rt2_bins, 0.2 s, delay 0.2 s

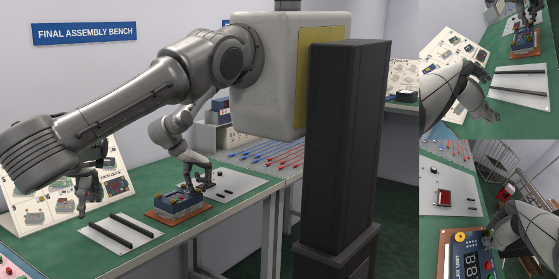R 386 -40 873, -1 1 -100, -60 -80 -1, 9, tips 16 33 135, 17 70 136, 7 47 78, -11 43 69. L 461 314 914, 0 0 -100, -64 77 0, 84, tips 11 -1 133, 26 -101 135, 7 -101 135, -11 -43 71. Base. Camera -498 898 1418, 64 -72 -28, -75 -66 0

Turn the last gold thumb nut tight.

0 127 127 128 127 127 85 255 128 133 126 128 124 126 128 128 127 128 128 127 128 128 128 128 128 128 49 128 128 128 128 128 128 128 128 128 128 128 128 128 128 128
